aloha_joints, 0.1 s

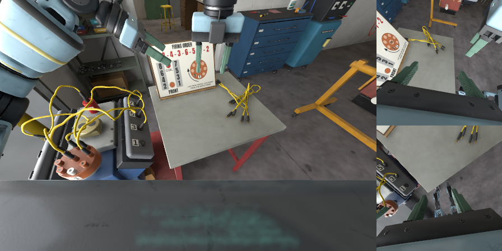R joints 138 15 -109 78 126 -90 62, 477 -66 1228, -2 0 -100, -8 -100 0, 60. L joints 98 36 -59 89 104 -71 -22, 543 79 1242, 21 -74 -64, -96 -26 0, 100. Torso joints 498. Base. Head 0 52. Camera 115 1 1416, 62 0 -79, 0 -100 0
[1.704, 0.623, -1.028, 1.556, 1.812, -1.247, -0.382, 0.91, 2.400, 0.264, -1.899, 1.370, 2.192, -1.575, 1.082, 0.54, 0.498, 0.000, 0.000, 0.000, -0.001, 0.906]

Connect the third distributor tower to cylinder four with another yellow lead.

[1.704, 0.623, -1.028, 1.555, 1.813, -1.247, -0.383, 0.91, 2.399, 0.263, -1.899, 1.368, 2.192, -1.575, 1.081, 0.54, 0.498, 0.016, -0.033, 0.021, 0.000, 0.907]
